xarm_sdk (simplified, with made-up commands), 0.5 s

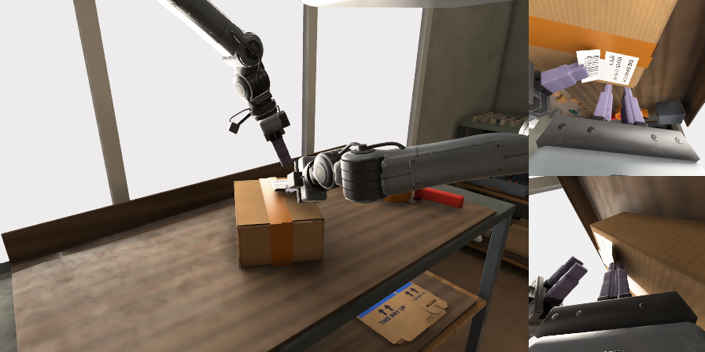R 402 -11 995, 86 7 -51, -52 12 -85, 0. L 478 -22 1046, -9 -37 -93, 98 -22 0, 20. Base. Camera -332 300 1325, 89 -29 -35, -32 -95 -3
right.set_servo_cartesian([401.9, -11.0, 994.8, -121.0, 7.9, -90.0])
right.set_gripper_position(3)
left.set_servo_cartesian([478.4, -22.0, 1046.2, -179.7, 22.2, 77.5])
left.set_gripper_position(181)
base.move(0.0, 0.0, 0.0)

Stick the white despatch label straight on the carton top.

right.set_servo_cartesian([401.5, -11.1, 994.1, -121.2, 8.1, -90.0])
left.set_servo_cartesian([478.9, -21.2, 995.5, -179.8, 22.2, 77.5])
base.move(0.1, 0.0, 0.0)
